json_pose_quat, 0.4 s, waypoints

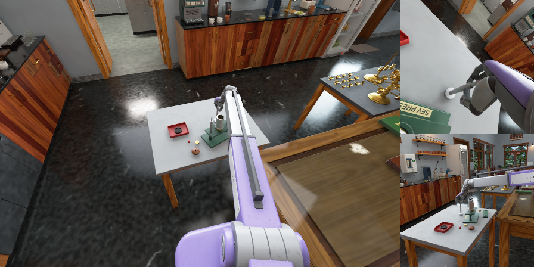R 903 -168 123, -9 -2 -100, 97 21 -10, 0, tips 17 36 104, 19 58 104, 7 32 76, -8 29 70, -16 30 60. Base. Head -12 49. Camera 33 154 920, 64 -14 -76, -21 -98 0
{"arm": {"position": [0.903, -0.168, 0.123], "rotation": [0.031, -0.629, -0.776, 0.037], "gripper": 0.000, "thumb": [0.017, 0.036, 0.104], "index": [0.019, 0.058, 0.104], "middle": [0.007, 0.032, 0.076], "ring": [-0.008, 0.029, 0.070], "little": [-0.016, 0.030, 0.060]}, "base": [0.000, 0.000, 0.000], "head": [-0.213, 0.855]}

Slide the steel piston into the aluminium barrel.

{"arm": {"position": [0.903, -0.168, 0.128], "thumb": [0.019, 0.052, 0.094], "index": [0.022, 0.042, 0.093], "middle": [0.007, 0.032, 0.071], "ring": [-0.008, 0.028, 0.064], "little": [-0.016, 0.031, 0.058]}}
